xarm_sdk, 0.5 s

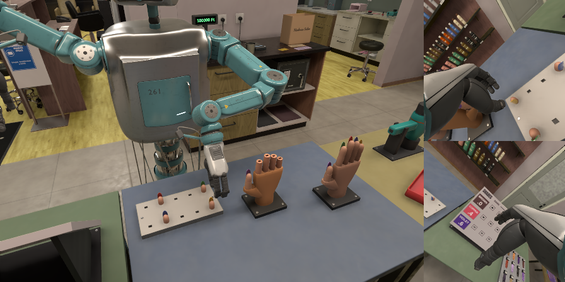R 375 -426 1157, 0 0 -100, 100 0 0, 96, tips 15 -12 123, 21 106 124, 4 106 125. L 539 40 898, 0 0 -100, -100 0 0, 29, tips 15 -25 124, 22 -69 125, 4 -69 125. Base. Camera 1043 -162 1431, -78 30 -56, 36 93 -1
right.set_servo_cartesian([374.9, -425.7, 1156.7, -180.0, 0.0, 90.0])
right.set_gripper_position(850)
right.move_thumb(15.0, -12.0, 123.1)
right.move_index(21.2, 105.6, 124.3)
right.move_middle(4.0, 106.3, 125.3)
left.set_servo_cartesian([538.9, 39.6, 898.3, -179.9, 0.0, -89.9])
left.set_gripper_position(257)
left.move_thumb(15.4, -24.8, 124.0)
left.move_index(21.7, -68.7, 125.0)
left.move_middle(4.0, -68.9, 125.4)
base.move(0.0, 0.0, 0.0)

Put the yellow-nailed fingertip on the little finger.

right.set_servo_cartesian([375.0, -425.6, 1156.7, -180.0, 0.0, 90.0])
left.set_servo_cartesian([535.6, 28.2, 836.0, -179.9, 0.0, -90.4])
left.set_gripper_position(258)
left.move_thumb(15.6, -24.4, 124.0)
left.move_index(22.4, -68.8, 125.0)
left.move_middle(4.0, -68.6, 125.3)
